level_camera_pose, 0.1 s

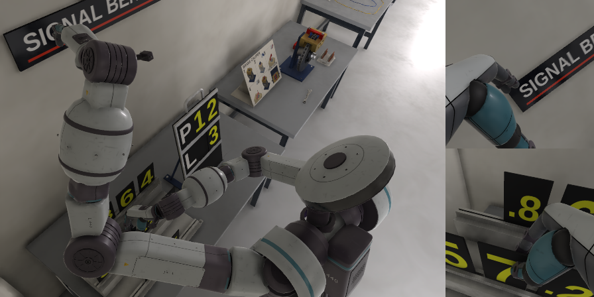R -229 1299 585, -25 91 -35, -83 -1 56, 1, tips 22 45 153, 30 66 155, 6 68 154. L -305 549 703, -34 87 36, 59 49 -64, 119, tips 21 14 152, 30 -130 154, 6 -130 154. Camera 1511, 9 77 63, 99 -11 0
R443825396475591465417499556001t500500500i500500500m500500500 L424637426466587536559549436119t500500500i500500500m500500500

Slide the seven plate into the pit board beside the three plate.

R443823396475591465417499556000t501512496i500493497m500498499
